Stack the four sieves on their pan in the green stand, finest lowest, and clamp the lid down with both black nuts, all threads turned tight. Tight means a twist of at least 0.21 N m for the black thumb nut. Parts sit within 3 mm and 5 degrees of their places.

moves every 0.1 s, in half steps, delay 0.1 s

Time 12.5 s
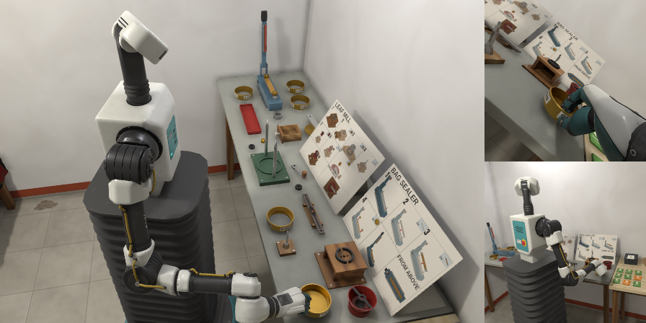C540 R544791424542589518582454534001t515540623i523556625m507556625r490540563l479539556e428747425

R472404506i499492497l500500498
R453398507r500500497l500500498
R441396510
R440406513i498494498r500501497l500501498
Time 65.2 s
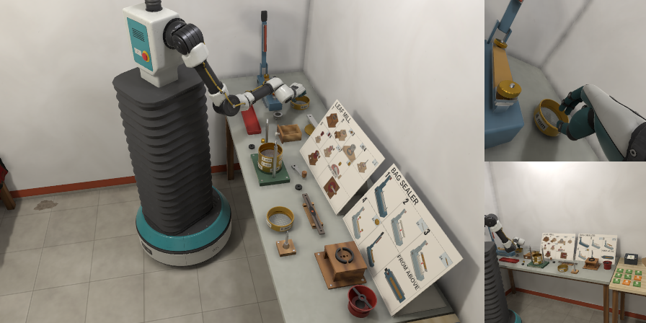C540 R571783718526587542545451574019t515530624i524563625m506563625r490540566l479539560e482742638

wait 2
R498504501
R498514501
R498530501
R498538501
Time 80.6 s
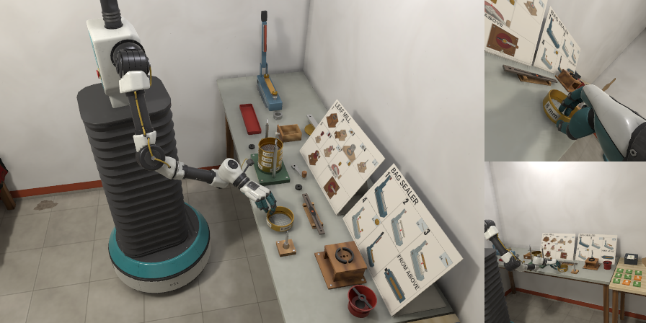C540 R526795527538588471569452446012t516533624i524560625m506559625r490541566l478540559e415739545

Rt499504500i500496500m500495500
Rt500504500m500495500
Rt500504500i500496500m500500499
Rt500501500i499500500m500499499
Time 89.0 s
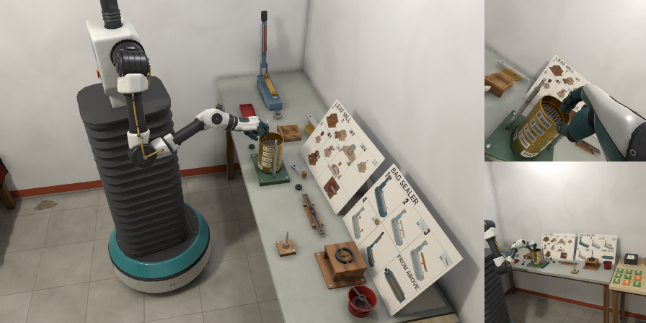C540 R519749592548588507587452512032t515524624i523570625m507570625r490541566l478539560e408744553

R554428433500518504500
R554442433499516503500
R545456443499512503500
R532470462
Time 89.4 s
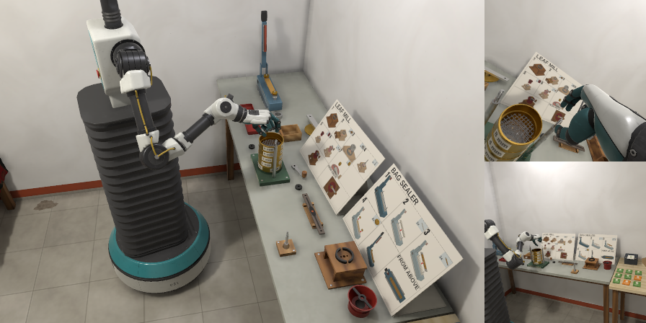C540 R530737579546589502589454503038t515521624i523574625m507573625r490541566l478539560e422732536

R521480478498504501500
R509490492
hold
hold
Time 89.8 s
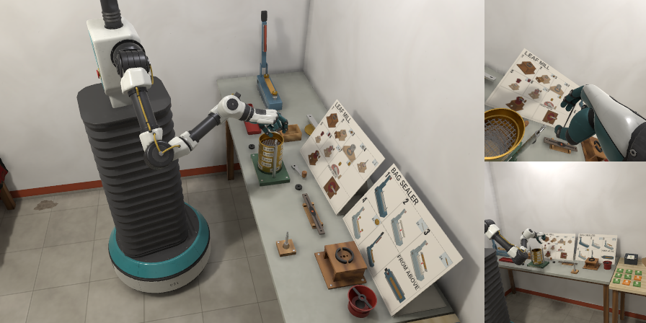C540 R533734574545589500589455501038t515521624i523574625m507573625r490541566l478539560e425728533

hold
B502501502
B509504510
B518508521
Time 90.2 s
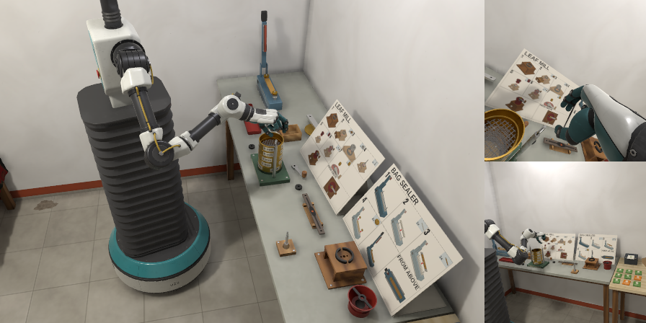C540 R534733576545589501589455502038t515521624i523574625m507573625r490541566l478539560e427728534

B527513532
R509500511 B535518541
B541521548
B545523553
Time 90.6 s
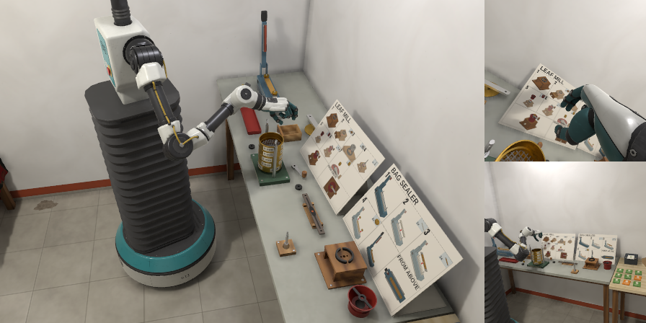C540 R549734606545589506588455512038t515521624i523574625m507573625r490541566l478539560e447729553

B548525557
B548525557
B545523553
B541521549
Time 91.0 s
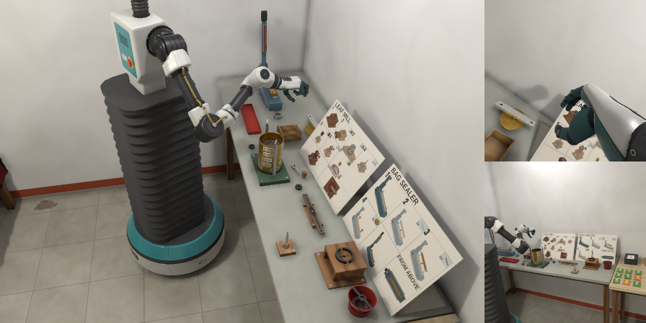C540 R564734651543589513585455526038t515521624i523574625m507573625r490541566l478539560e472728580

B535518541
B527513532
B518509522
B509504511
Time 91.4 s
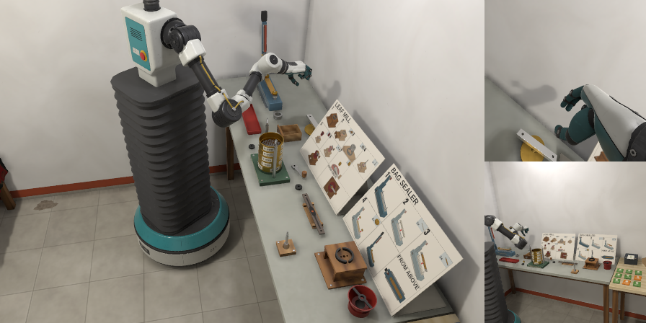C540 R570734679542589517582455535038t515521624i523574625m507573625r490541566l478539560e485727598

hold
hold
hold
hold
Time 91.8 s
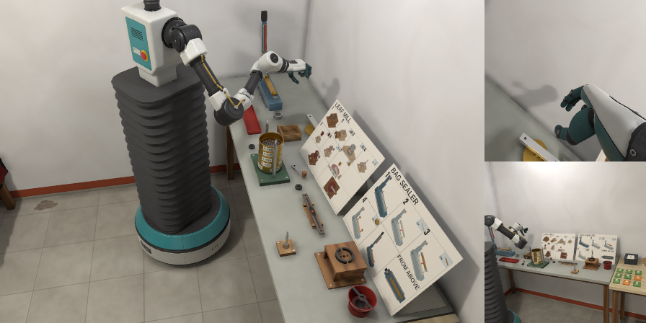C540 R569734679542589517582455535038t515521624i523574625m507573625r490541566l478539560e485727600

hold
hold
hold
hold
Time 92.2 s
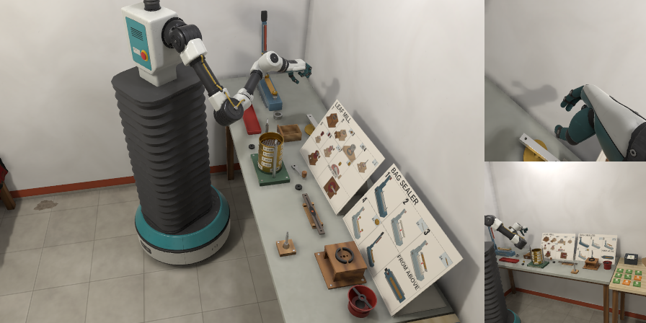C540 R570734680542589517582455535038t515521624i523574625m507573625r490541566l478539560e485727600

hold
hold
R503506501
R510516498499502503500
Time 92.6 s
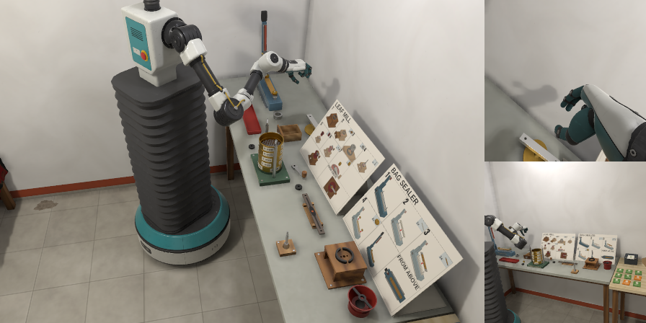C540 R570734680542589517582455535038t515521624i523574625m507573625r490541566l478539560e485727600

R521536493498504510500
R532552488496506515500
R540574483492508523500
R548588479490510528500
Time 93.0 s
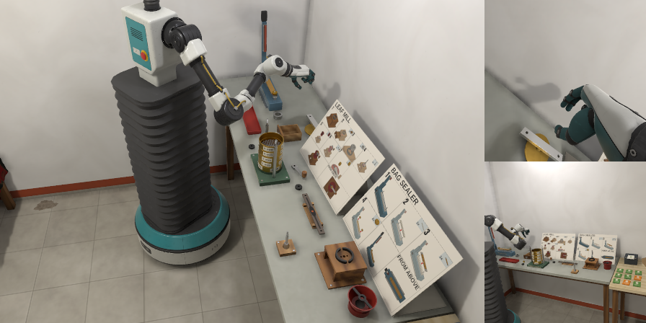C540 R575744677534593513587464533038t515521624i523574625m507573625r490541566l478539560e486730605

R549598481489510531500
R549600481489510531500
R545602483488510529500
R542600482490510526500
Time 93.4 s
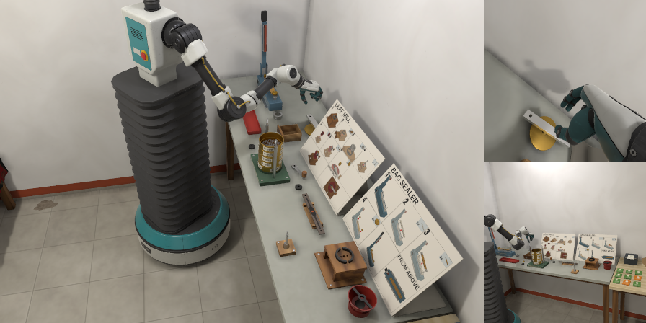C540 R584765672513599505595486529038t515521624i523574625m507573625r490541566l478539560e489733617

R535588485492508521500
R528574488494508516500
R518550492496506511500
R509530496
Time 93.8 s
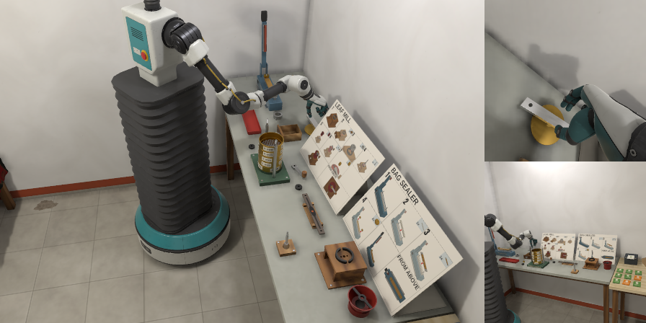C540 R590781670501600500597499524038t515521624i523574625m507573625r490541566l478539560e493734629

R503510497
R499502498500500500500
hold
hold
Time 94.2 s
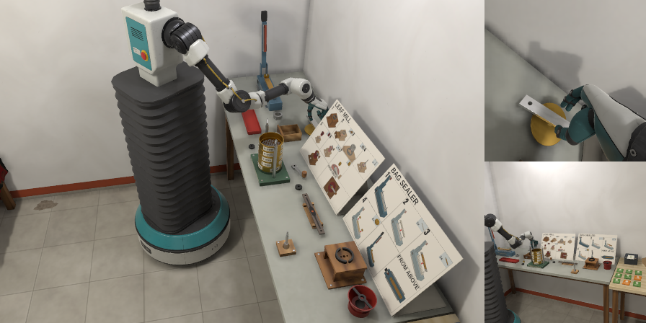C540 R591782669500600500597500524038t515521624i523574625m507573625r490541566l478539560e494733630

hold
hold
R497496499
R497494497
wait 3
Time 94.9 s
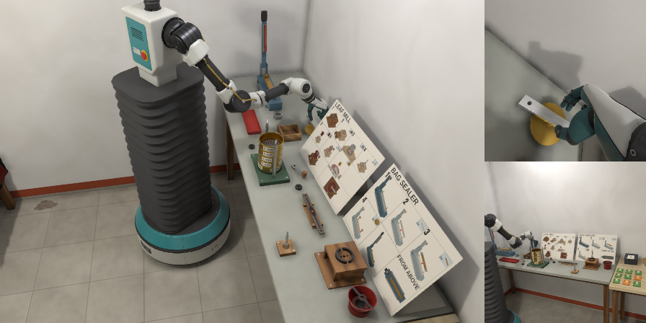C540 R591782669500600500597500524038t515521624i523574625m507573625r490541566l478539560e494733629

R498502501
R498510501
R498520501
R498526501
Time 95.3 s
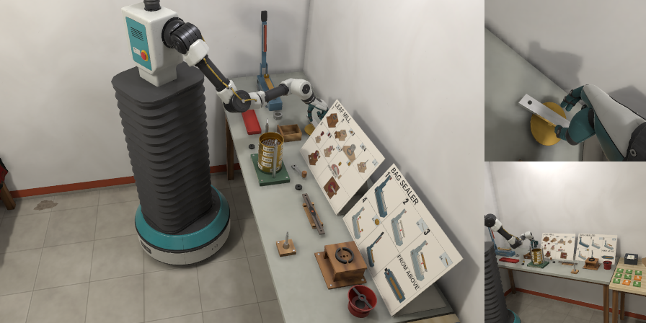C540 R591784669500600500597500524038t515521624i523574625m507573625r490541566l478539560e493734630

R498530501
R498530501t500504500i500495500m500495500
R498524501
R496516502t500504500i500495500
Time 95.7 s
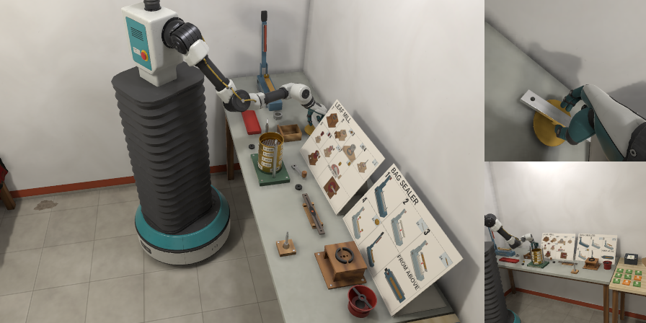C540 R591791669500600500597500524032t515523624i523570625m507570625r490541566l478539560e493734633

R496506502t500503500i500495500m500495500
Rt500503500i500495500m500495500
Rt500503500i500495500m500495500
R497496499t500503501i501500500m499501500
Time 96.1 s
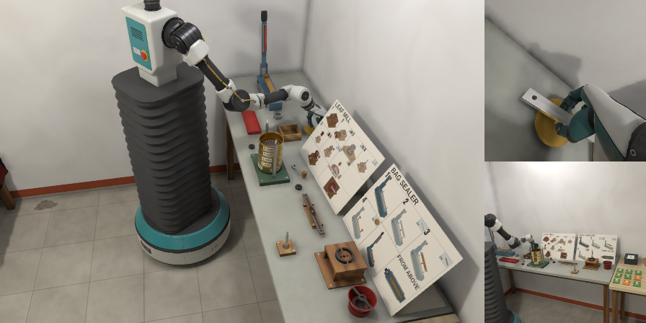C540 R591792669500600500597500524024t515526624i524565626m507565626r490541566l478539560e493734634

Rt500501500i500498500m499499500
Rt500506499i500496499m499497499r500500498l501500499
Rt501509497i499494498m500494498r500500497l501500497
R498486501
R498474501t501510497i499493498m500494498r500500497l501500497
R498448501499498498500r500500497l501500497
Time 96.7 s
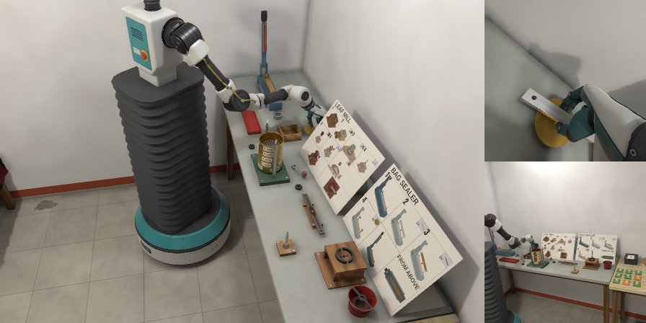C540 R591791669500600500597500524023t515527624i524564625m506564625r490540564l479539557e493734633

R496426502i499494499
R490400507500498500500r500500497l500500498
R484386509500498500500l500500498
R479380511498496501500
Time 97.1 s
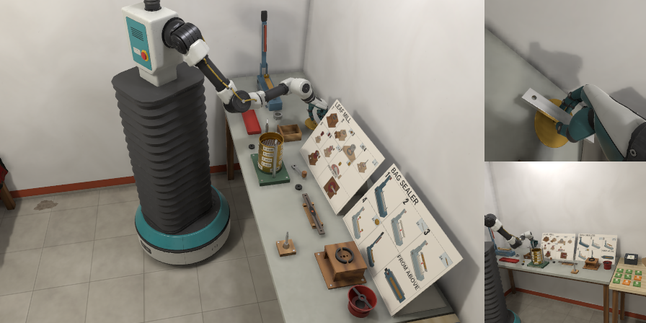C540 R590777670501600500597499525022t515527624i524564626m506564625r490540560l479539554e494732627

R476378515r500501497l500501498
R475376517501496502500
R475378517501496502500
R474378516500496500500
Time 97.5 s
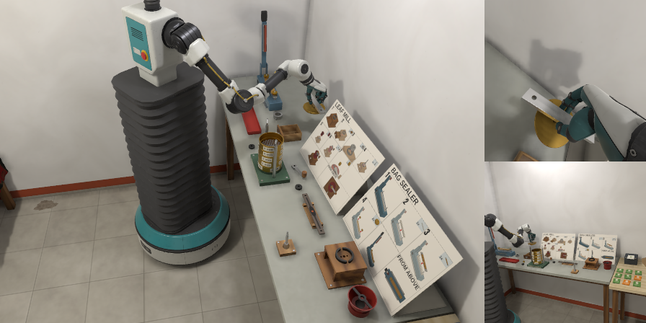C540 R586755672500600500596500527022t515527624i524564626m506564625r490541557l479540552e498728623

R476382515500496500500r500501499l500501499
R478394514
R481408512501496502500
R486436508r499501499l500501500
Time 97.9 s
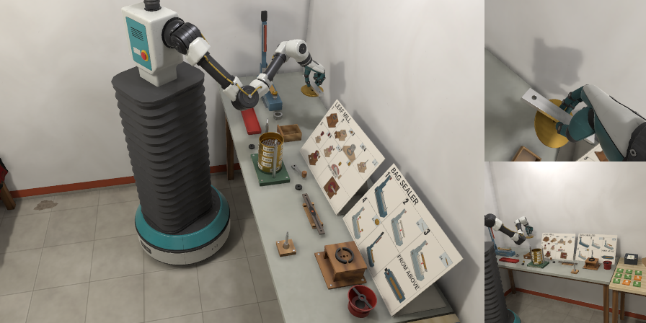C540 R582734675501600500596499529022t515527624i524564626m506564625r490542557l478541551e504723623

R490456507
R493478503
hold
hold
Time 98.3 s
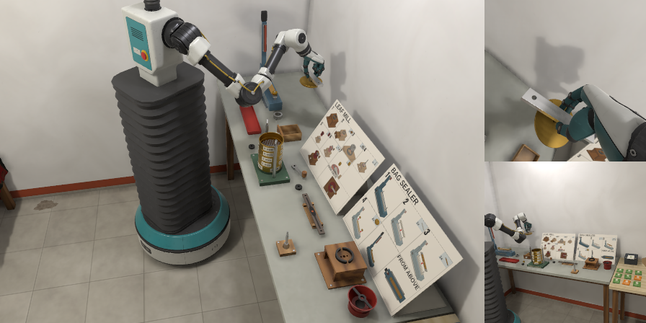C540 R580727676500600500595500530022t515527624i524564626m506564625r490542556l478542551e505721624

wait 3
R496494502
hold
hold
B498499499
B491498497
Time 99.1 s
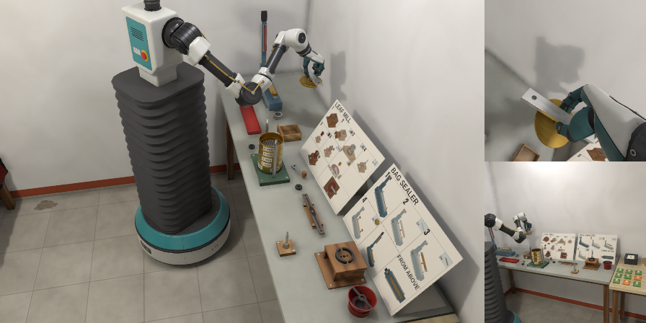C540 R580727676500600500595500530022t515527624i524564626m506564625r490542556l478542551e505721624

B481495493
B471493489
B463490485
B455488482
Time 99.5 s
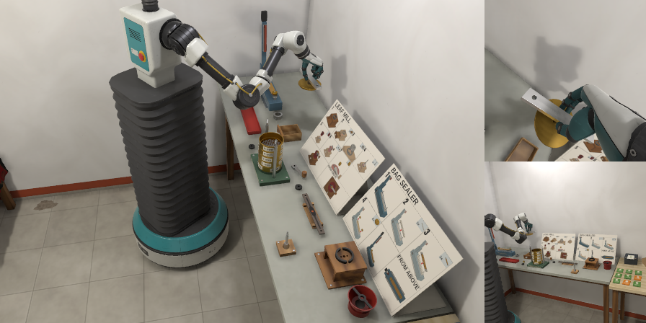C540 R576727665500600500596500528022t515527624i524564626m506564625r490542556l478542551e498721609

R496494500 B449487480
B444487478
B442486477
B442485477
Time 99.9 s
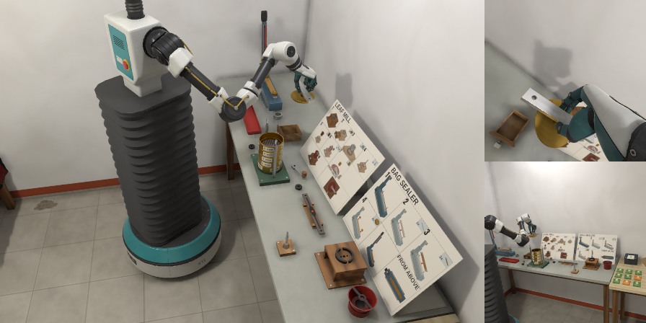C540 R563727635500600500598500522022t515527624i524564626m506564625r490542556l478542551e482721586

B443485478
B447487479
B451488481
B458489484
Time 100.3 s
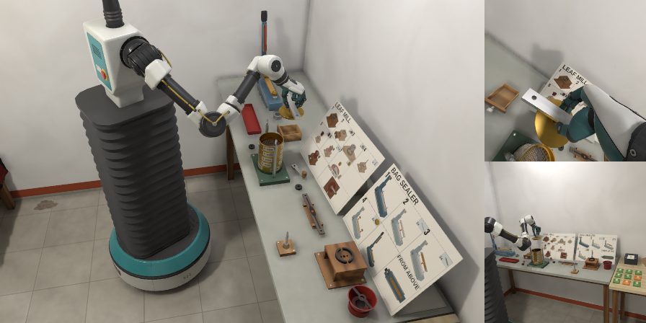C540 R548727605500600500599500516022t515527624i524564626m506564625r490542556l478542551e464721562

B467491487
B476494490
B486497494
hold
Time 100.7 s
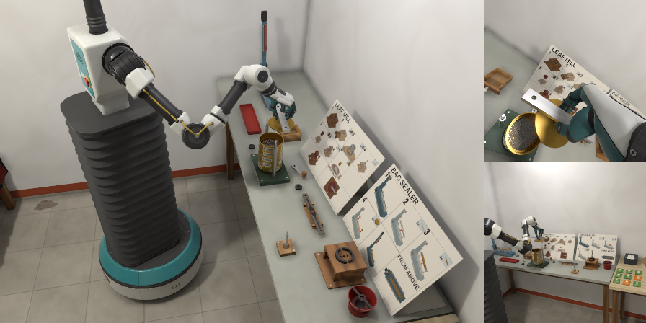C540 R538727588500600500599500512022t515527624i524564626m506564625r490542556l478542551e455722552

hold
hold
hold
hold
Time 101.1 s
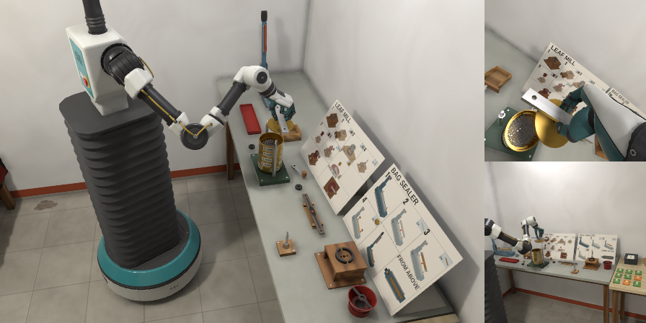C540 R539727589500600500599500512022t515527624i524564626m506564625r490542556l478542551e455721551

hold
hold
hold
hold
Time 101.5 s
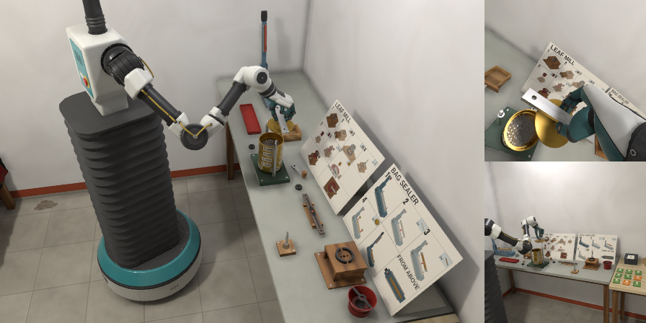C540 R538727588500600500599500512022t515527624i524564626m506564625r490542556l478542551e455721551

hold
hold
R492498506
R484504513500498500500
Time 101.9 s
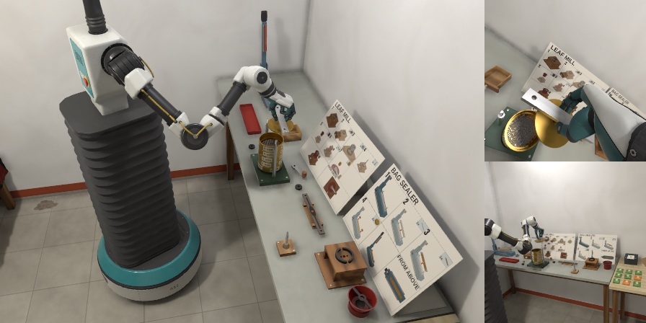C540 R538727588500600500599500512022t515527624i524564626m506564625r490542556l478542551e455721551

R471518528500496500500
R464532537500494500500
R463544540500494500500
R470550532500492500500
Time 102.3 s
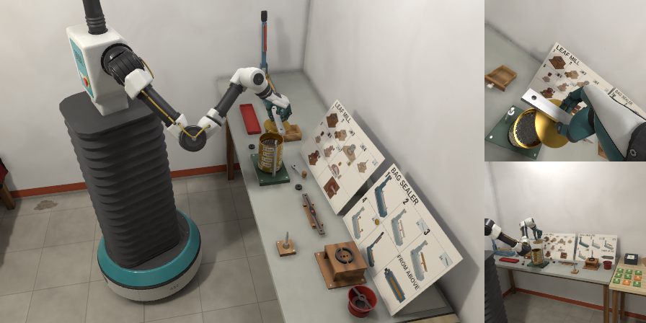C540 R533732594500600500599500515022t515527624i524564626m506564625r490542556l478542551e450728555

R482542519
R490530507500496500500
R496512502
hold
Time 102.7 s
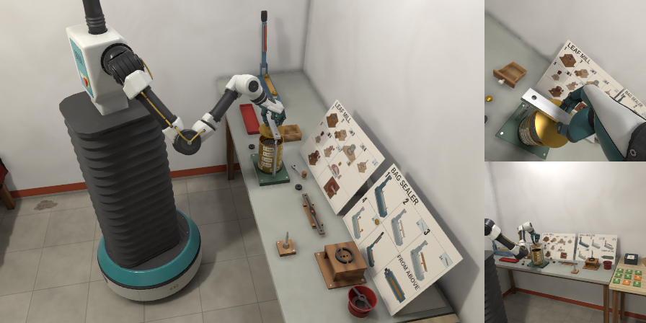C540 R530741597500600500598500518022t515527624i524564626m506564625r490542556l478542551e446731556

hold
hold
R496500502501500497500t500510498i499494498m500495499r500501500
R496504502500500496500
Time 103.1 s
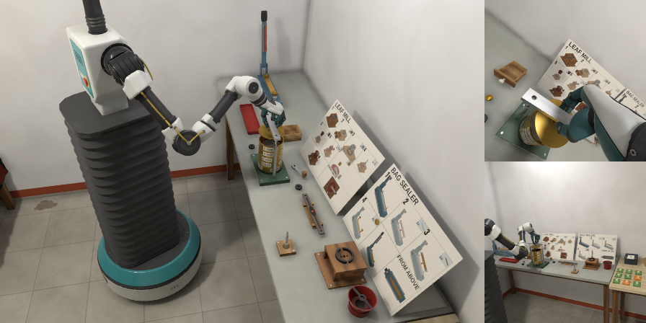C540 R530741597500600500598500519022t515527624i524564626m506564625r490543556l478542551e446731555

R498506501
R498504501
R498502501
R496502502
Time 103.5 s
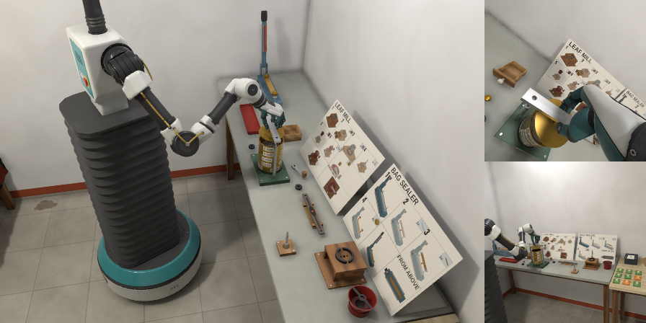C540 R530743597501600500598499519022t515527624i523563625m506564626r490543556l478542551e445732555

R496504502
R498504501
R498504501
R498504501
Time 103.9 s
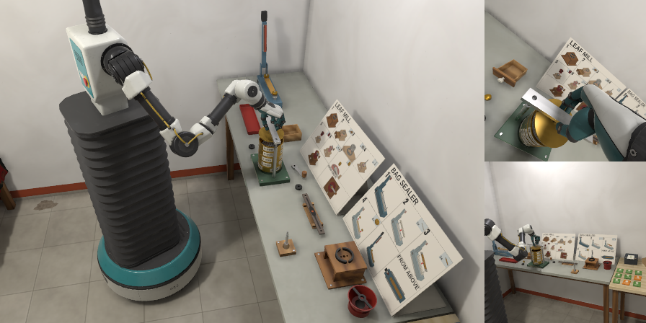C540 R531745597502600500598498519022t515527624i523563625m506564626r490543556l478542551e444733555

R496502502
hold
hold
hold
R498502501
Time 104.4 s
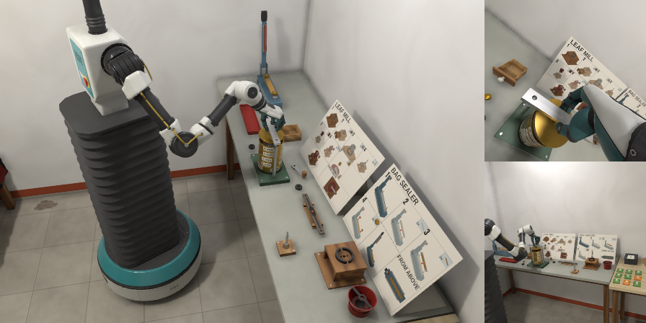C540 R530746597502600500598498519022t515527624i523563625m506564626r490543556l478542551e444733555

R498508501
R498514501
R496516502
R496514502
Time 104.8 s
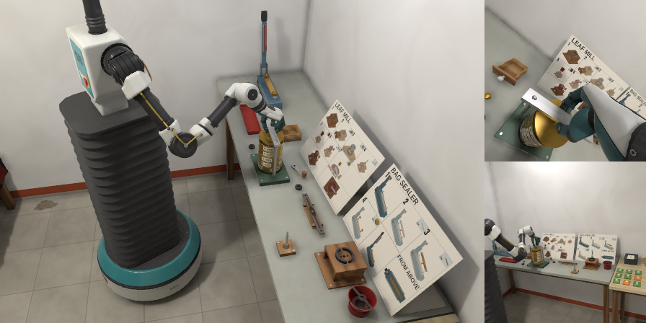C540 R531749597501600500598499519022t515527624i523563625m506564626r490543556l478542551e442734556

R498508501
R498506501
R498506501t501508498i500496499m500496498
Rt500503500i500499500m500499500
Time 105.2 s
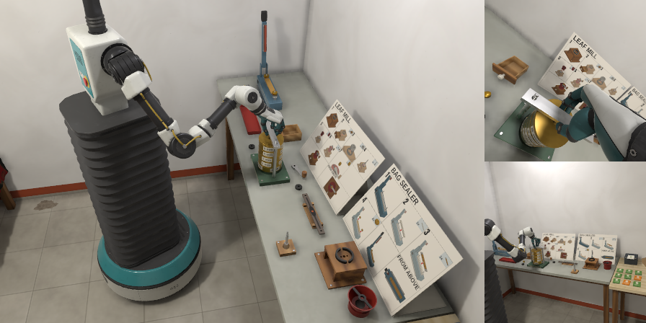C540 R531751597501600500598499519022t515527624i523563625m506564626r490543556l478542551e441735556

R498498501t500499500i500501500m500501500
Rt500497500i500503500m500504500
Rt500495500i500505500m500505500
Rt500492500i500509500m500510500r500498503l501498502
Rt500496500i500507500m500507500r500499503l500499502
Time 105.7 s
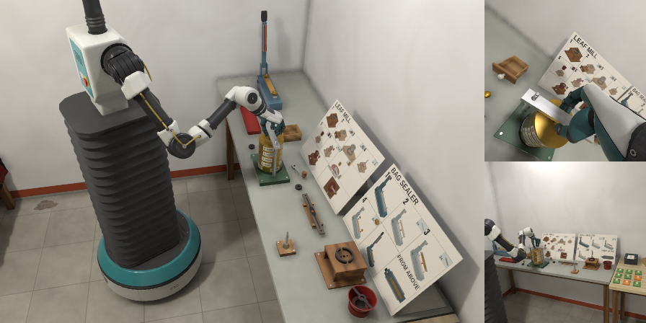C540 R531752597502600500598498519031t515523624i524567626m507568626r490543556l478542551e441735556

Rt500499500m500504499r500498507l501498506
Rr500500504l500499503
Rr500500504l501498504
Rr500500502l501499503
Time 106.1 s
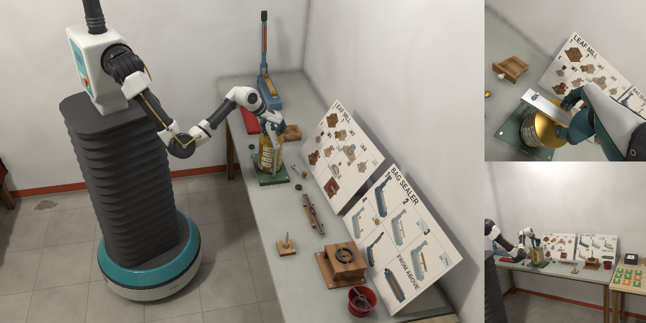C540 R531752597502600500598498519039t515520625i524573626m507573625r490541562l478540556e441735556

Rr500500502
Rr500500502
Rr500499501l500500501
Rr500499501
Rr500499501
R497492503
R497482503
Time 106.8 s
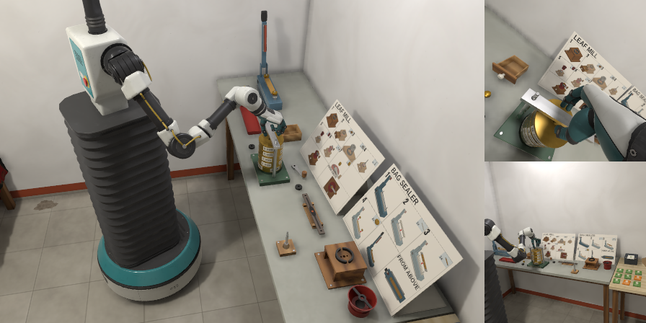C540 R531752597502600500598498519039t515520625i524573626m507573625r490540566l479538559e441735556

R497468503500498496500
R495454504502494490500
R486450517504488485500
R472456540505482481500
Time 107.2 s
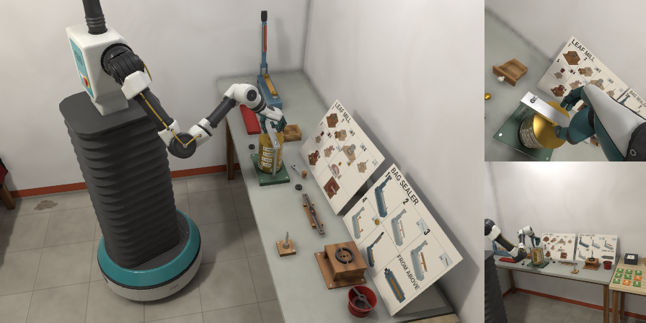C540 R530745598506600501598494521039t515520625i524573626m507573625r490540566l479538559e442733553

R458470568506478478500
R449482589506476478500
R445492600507474482500
R445502600506470484500
